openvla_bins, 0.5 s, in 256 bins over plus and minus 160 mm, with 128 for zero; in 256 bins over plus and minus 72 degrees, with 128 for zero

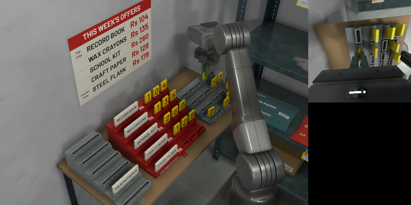R 241 -141 1689, 1 75 66, 76 43 -49, 7. Base. Camera 1129, 0 -75 -67

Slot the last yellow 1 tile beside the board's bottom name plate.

122 113 88 128 128 128 0 128 128 128
